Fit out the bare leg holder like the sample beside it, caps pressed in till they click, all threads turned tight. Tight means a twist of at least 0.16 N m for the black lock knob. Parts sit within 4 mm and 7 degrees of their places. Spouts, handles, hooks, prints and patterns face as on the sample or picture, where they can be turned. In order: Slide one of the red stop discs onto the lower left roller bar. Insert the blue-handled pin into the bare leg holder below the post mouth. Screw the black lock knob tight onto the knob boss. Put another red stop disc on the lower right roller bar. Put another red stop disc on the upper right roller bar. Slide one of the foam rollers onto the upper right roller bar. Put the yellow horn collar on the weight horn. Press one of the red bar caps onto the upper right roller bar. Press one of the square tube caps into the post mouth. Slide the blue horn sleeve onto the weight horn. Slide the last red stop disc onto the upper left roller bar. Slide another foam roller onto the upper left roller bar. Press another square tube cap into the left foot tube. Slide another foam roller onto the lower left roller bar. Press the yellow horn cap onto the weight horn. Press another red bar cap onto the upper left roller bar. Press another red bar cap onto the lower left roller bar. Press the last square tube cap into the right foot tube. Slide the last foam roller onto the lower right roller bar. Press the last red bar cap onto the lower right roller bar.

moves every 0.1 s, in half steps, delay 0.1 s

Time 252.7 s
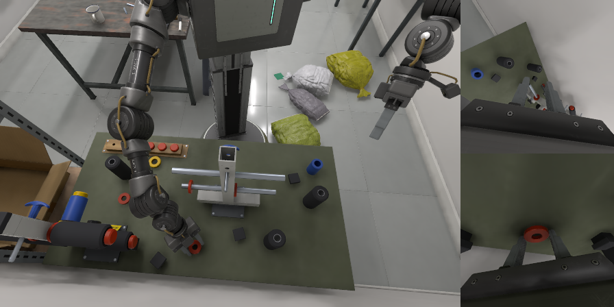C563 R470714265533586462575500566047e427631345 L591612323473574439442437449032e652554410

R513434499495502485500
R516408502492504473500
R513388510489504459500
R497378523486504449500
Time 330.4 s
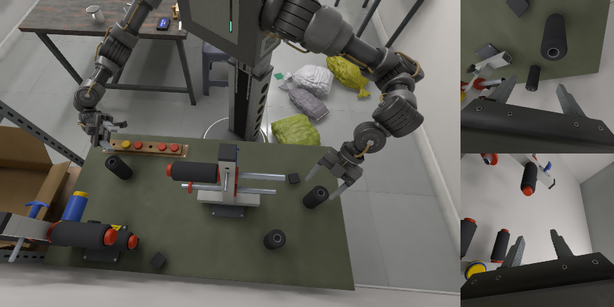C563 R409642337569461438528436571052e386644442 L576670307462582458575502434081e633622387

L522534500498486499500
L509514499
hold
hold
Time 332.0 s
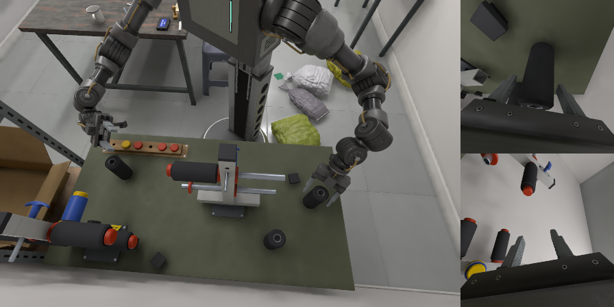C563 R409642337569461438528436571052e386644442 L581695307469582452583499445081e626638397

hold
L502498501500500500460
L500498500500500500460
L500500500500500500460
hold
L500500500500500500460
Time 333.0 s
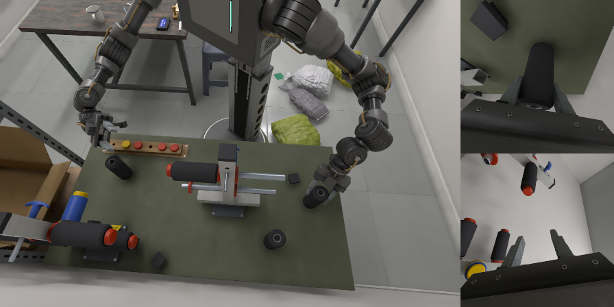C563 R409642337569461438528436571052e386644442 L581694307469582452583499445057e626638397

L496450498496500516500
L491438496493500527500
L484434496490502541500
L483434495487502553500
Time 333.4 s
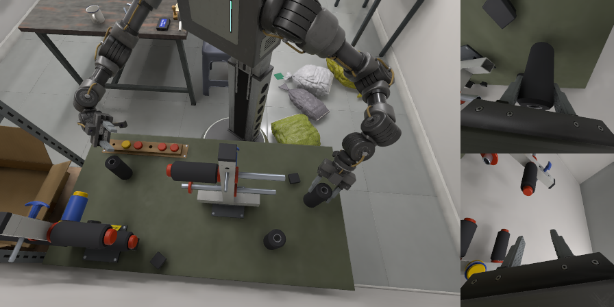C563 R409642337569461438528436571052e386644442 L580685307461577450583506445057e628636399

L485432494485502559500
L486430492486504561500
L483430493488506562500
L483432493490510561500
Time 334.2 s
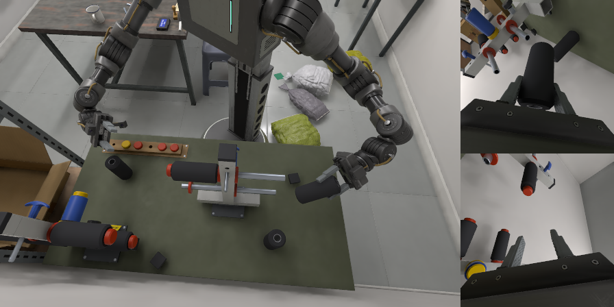C563 R409642337569461438528436571052e386644442 L574658304416516448551554434057e620646403

L471436497493520560500
L468444498495520556500
L470450501494520552500
L475460503494518541500
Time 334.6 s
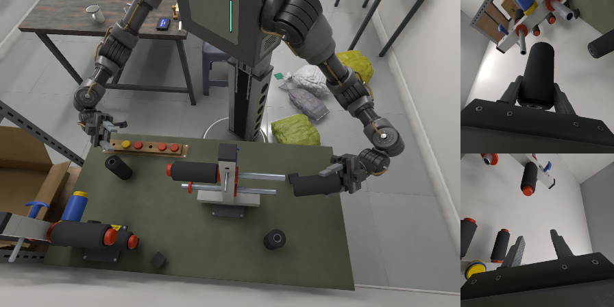C563 R409642337569461438528436571052e386644442 L568646303412478459517566427057e613653395

L482470501495512528500
L488482502498506516500
hold
hold
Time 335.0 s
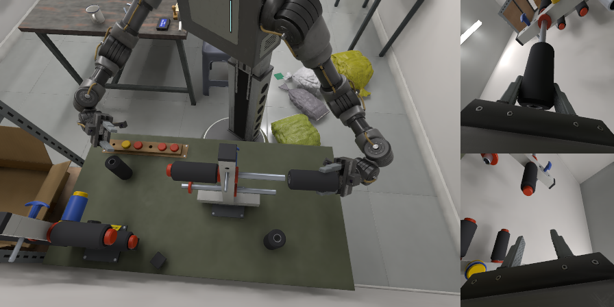C563 R409642337569461438528436571052e386644442 L564639303415457468496565424057e608658390

L500500500500500500500
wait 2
L497500501
L493500501500502500500
L487500501
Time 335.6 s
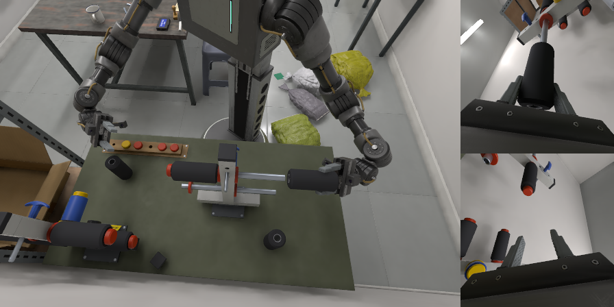C563 R409642337569461438528436571052e386644442 L564639303416457468495565424057e607658390

L478500502
L466500504
L453498505
L433498505
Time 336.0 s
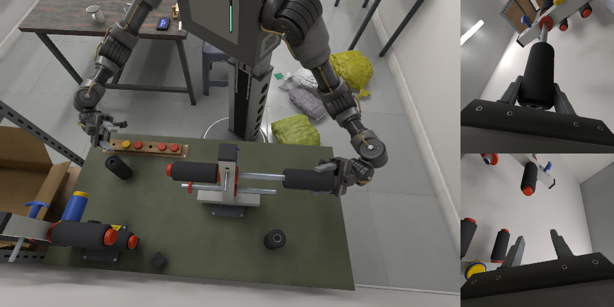C563 R409642337569461438528436571052e386644442 L560639304415457469495565424057e605660390

L417500507
L408500508
L406500509
L413500508
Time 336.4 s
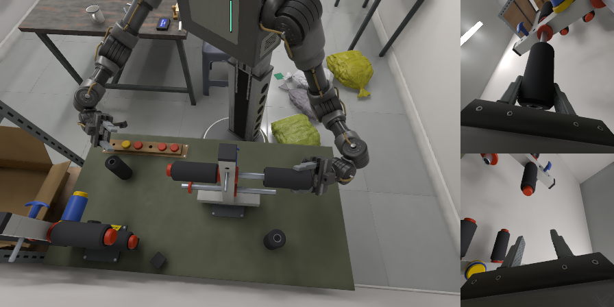C563 R409642337569461438528436571052e386644442 L544639305415457469495565424057e594667392

L424500506
L448500505
L471500503
hold
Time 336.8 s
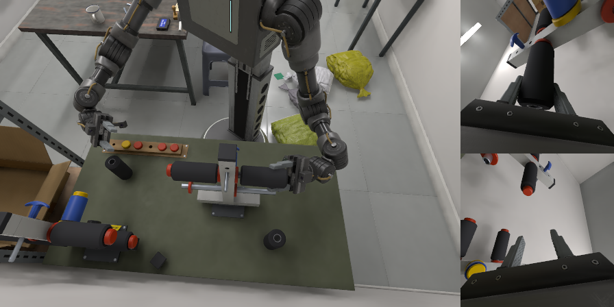C563 R409642337569461438528436571052e386644442 L529639306415457469495565424057e585672392

hold
hold
hold
L496498500500500500514
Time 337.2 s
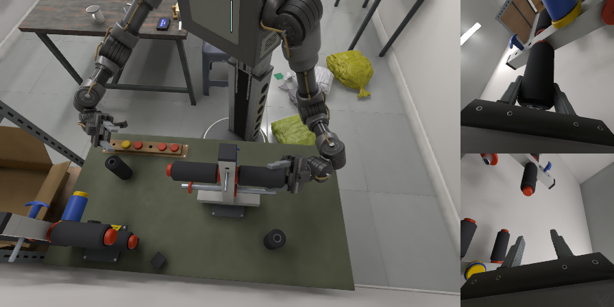C563 R410642337569461438528436571052e386644442 L528639306416457469495565424057e584673392

hold
hold
hold
hold
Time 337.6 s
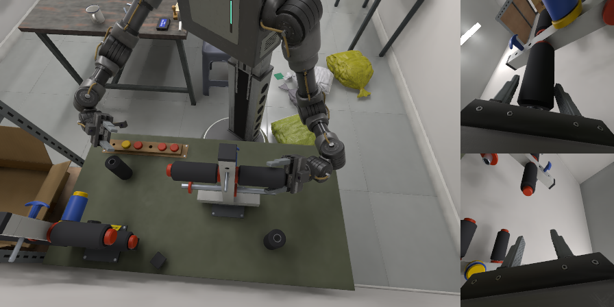C563 R409642337569461438528436571052e386644442 L527639306415457469495565424071e584673392

hold
L507504503
L517510507
L533518514
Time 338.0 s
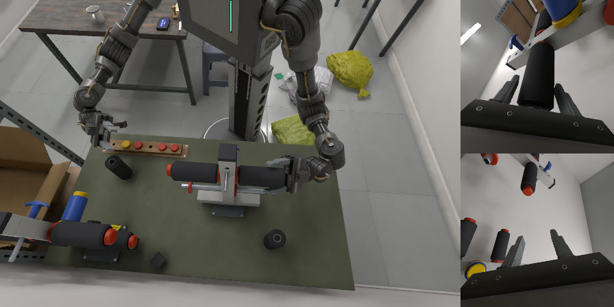C563 R409642337569461438528436571052e386644442 L528639306416456469495565424071e584673392

L551526518
L562534523499500493491
L561542525496498479500
L555548524493498465500
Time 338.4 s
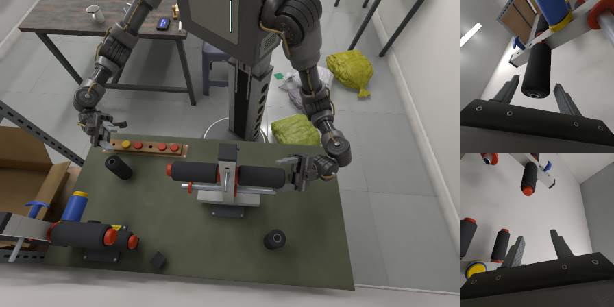C563 R409642337569461438528436571052e386644442 L536644309415458469496565424071e591670396

L546554525490498451500
L541558525487498443500
L541560527486500438500
L538560528486504438500
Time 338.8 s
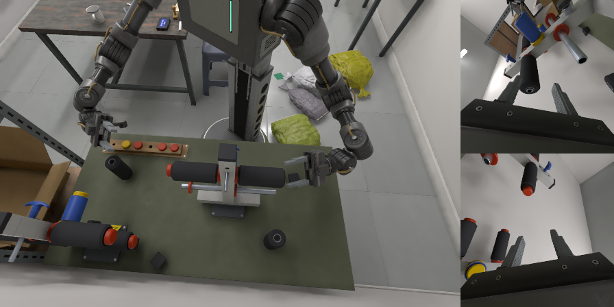C563 R409642337569461438528436571052e386644442 L547655315406484469517557420062e608659401

L537562530486508438500e560438507
L535566531485510440500e550442503
L534568529487512441500
L533568531487514441500
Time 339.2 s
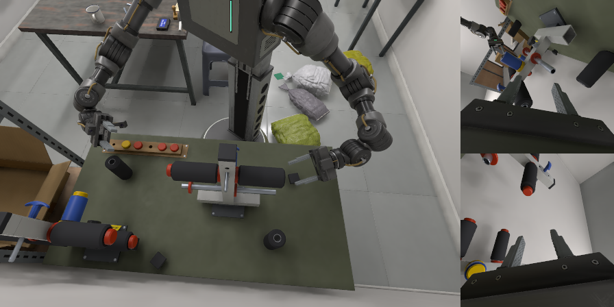C563 R409642337569461438528436571052e386644442 L554668321406522473534538414062e620646403

L531570530489518442500
L529572529491520442500
L528572527492524441500
L527572524494526441500
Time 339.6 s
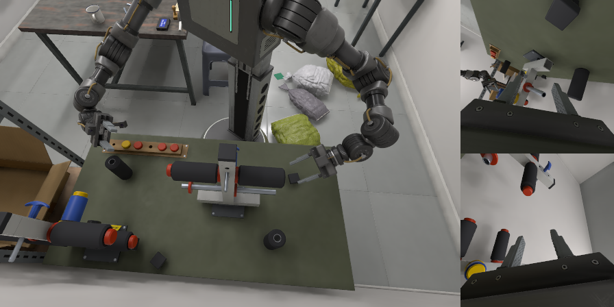C563 R409642337569461438528436571052e386644442 L560682327419556480534517408062e628636401

L526570521495526444500
L523560518497522454500
L519542512498518467500
L512524507499512480500
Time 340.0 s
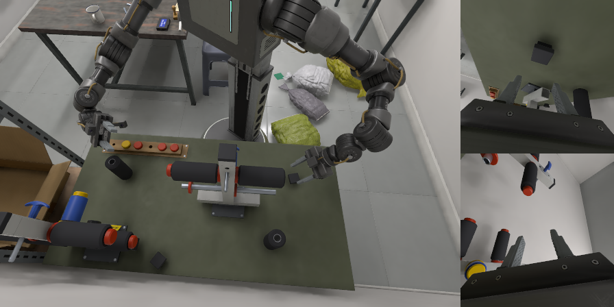C563 R409642337569461438528436571052e386644442 L566696331443582490521502402062e631630392

L505510504
hold
hold
hold
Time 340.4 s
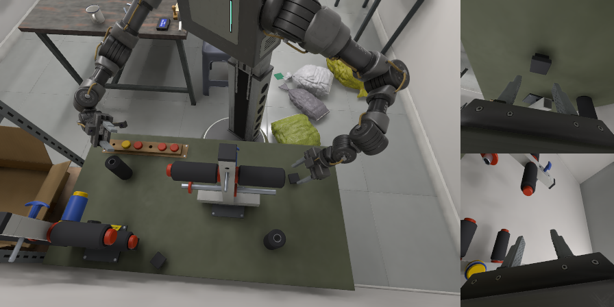C563 R409642337569461438528436571052e386644442 L567699332450586492516501401062e631628389

L498512499
L498526499500498500500
L500540500
L499548502498498499500
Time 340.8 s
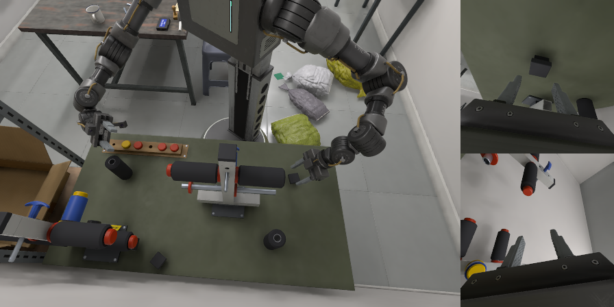C563 R409642337569461438528436571052e386644442 L567703332450586492517501401062e630630389

L500542500
L500528500
L500514500
hold
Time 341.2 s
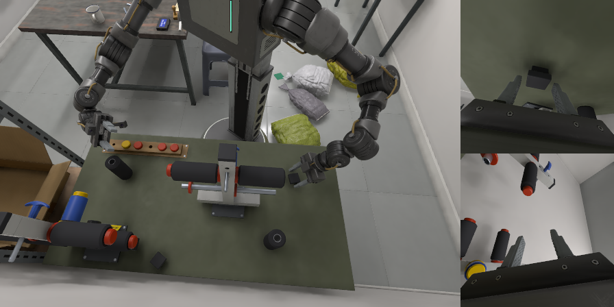C563 R409642337569461438528436571052e386644442 L567710332450586491517500402062e628634390

hold
hold
L500498500501500498460
L500498500500500500460
L500500500500500500460
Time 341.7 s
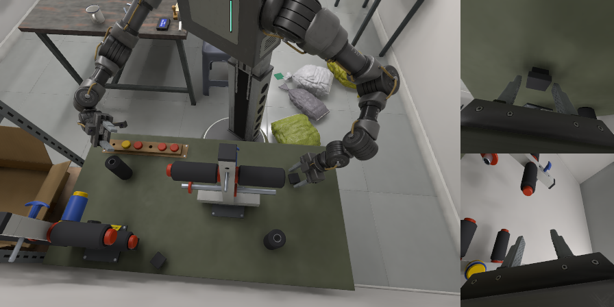C563 R409642337569461438528436571052e386644442 L567710332451587491517500402056e628634390

L502500501500500500460
L500500500500500500490
L500500500500500500490
L500494500500500500490
L500484500500502500500
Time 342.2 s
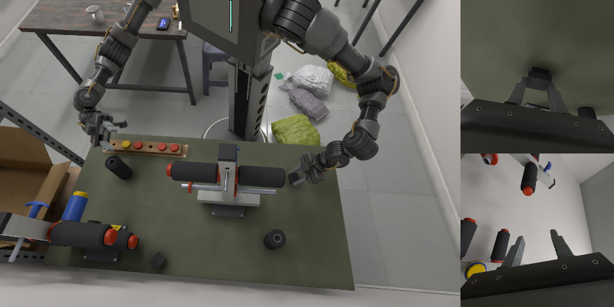C563 R409642337569461438528436571052e386644442 L567710332451587491517500402041e628634390

L498472499497506501500
L494462498493514501500
L491460494486526503500
L489466489479538504500
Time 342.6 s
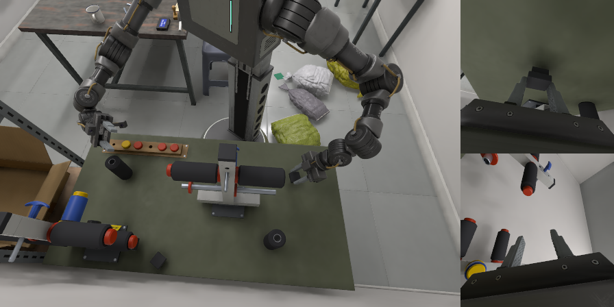C563 R409642337569461438528436571052e386644442 L567706332450586492513498401041e629632390

L484476485474546505500
L483484482470550505500
L483490482467552506500
L483494482467552506500
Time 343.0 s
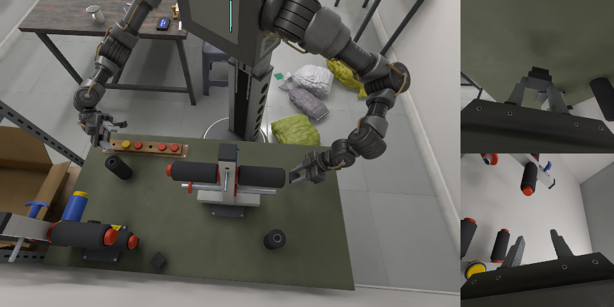C563 R409642337569461438528436571052e386644442 L564700329445584493483481403041e630628386

L482494480467550506500
L482498480467550506500
L484500481465550507500
L484502481463550507500
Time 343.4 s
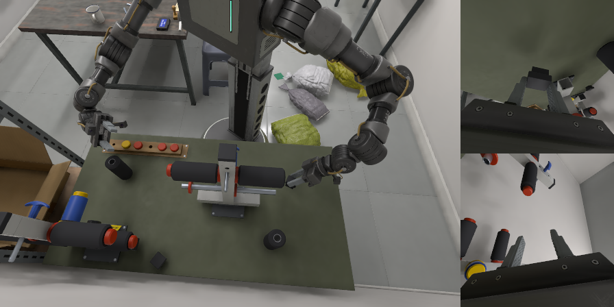C563 R409642337569461438528436571052e386644442 L560699325440580495452459422041e630627381

L484502481462548508500
L483504482462548508500
L483506482462548508500
L482506480460548508500
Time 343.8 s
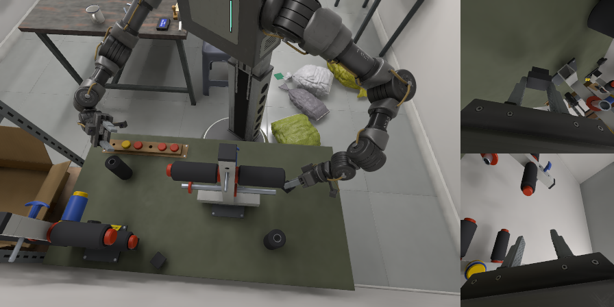C563 R409642337569461438528436571052e386644442 L557700321434575496434440455041e629626376

L484506481459546509500
L483506482458546509500
L483508484458544509500
L481508484457544511500
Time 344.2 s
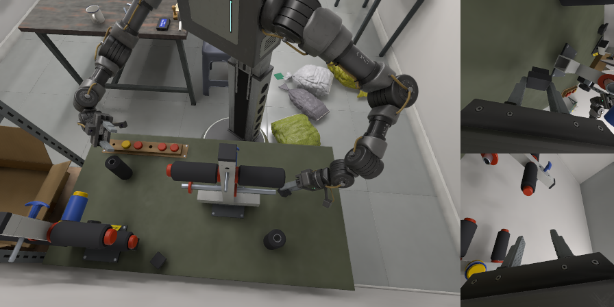C563 R409642337569461438528436571052e386644442 L554701318429571499430429497041e627625370

L483508484457542511500
L483508484457542511500
L483508484455542510500e485504474
L483508484455542510500e483506474
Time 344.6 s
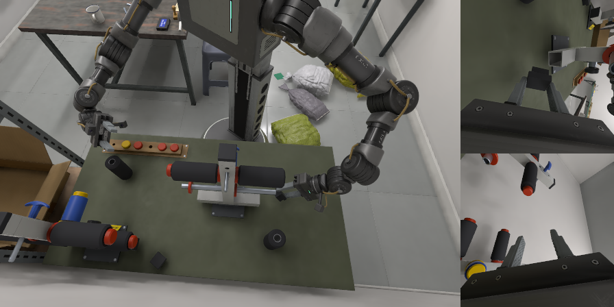C563 R409642337569461438528436571052e386644442 L550703314424565500440430539041e624625364

L480506485455540510500
L480506485454538512500
L479506487452538513500
L479504487452538513500
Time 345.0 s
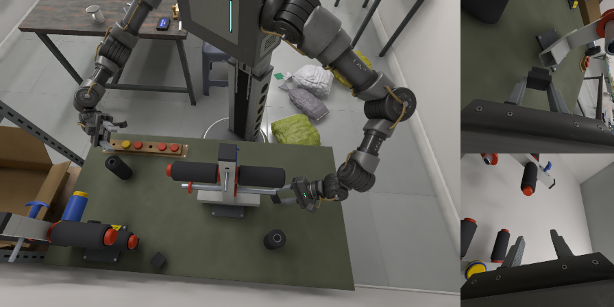C563 R409642337569461438528436571052e386644442 L546705311420560503461445573041e621626359

L477504488452536511500
L477504488452536511500
L478504491452534513500
L480500490454530512500
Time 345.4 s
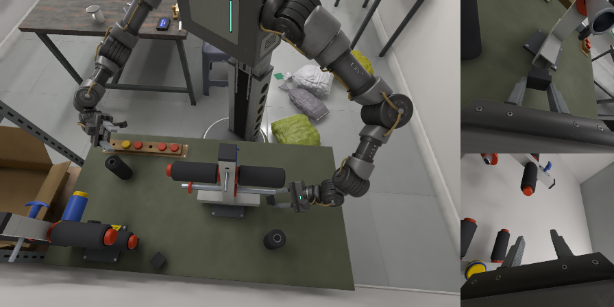C563 R409642337569461438528436571052e386644442 L542706309416555505486471595041e617627354

L483500493464524509500
L489500495475518507500
L493500497485510505500
hold
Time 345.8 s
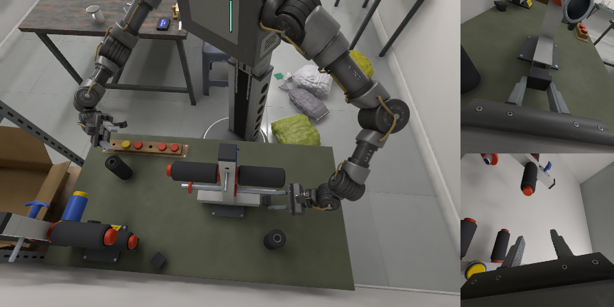C563 R409642337569461438528436571052e386644442 L538706307414550506505497600041e615627351

hold
hold
L499500502
L495502502501502498500
L490502503
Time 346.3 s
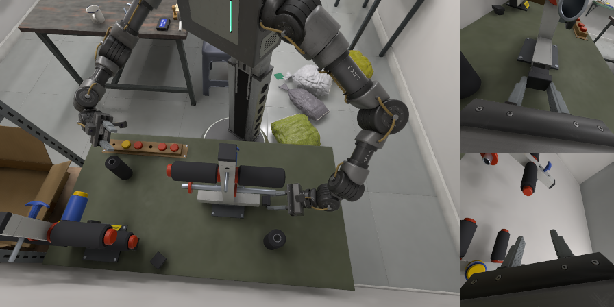C563 R409642337569461438528436571052e386644442 L538706307413550506507500600041e614628351

L484502502
L477502504
L471500503
L466498504
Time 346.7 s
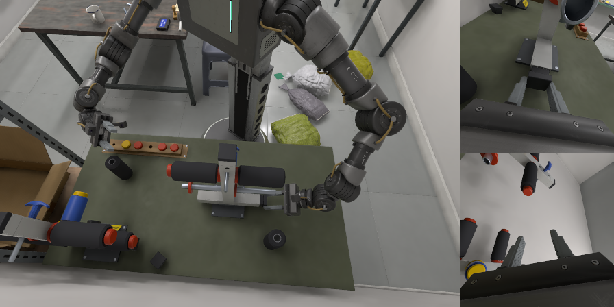C563 R409642337569461438528436571052e386644442 L535706307414550507507499600041e613629350

L464500505
L468500504
L464500505
R493502501 L463500507
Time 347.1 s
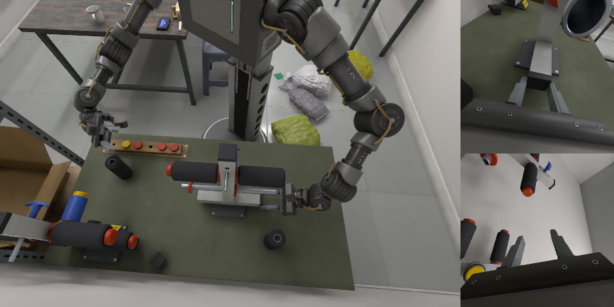C563 R411641337569462439528436572052e386644441 L531706307414551507507500600041e612630350

R488504502 L463500507
R486504503 L461500506
hold
hold
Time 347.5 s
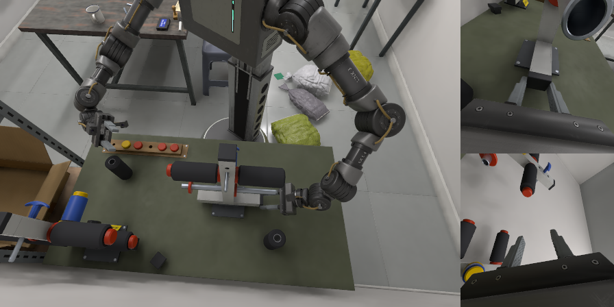C563 R411641337569462439528436572052e386644441 L531706307415552506507499600041e612630350

L481500503
L499500502
L504500502
R499502497 L504500502
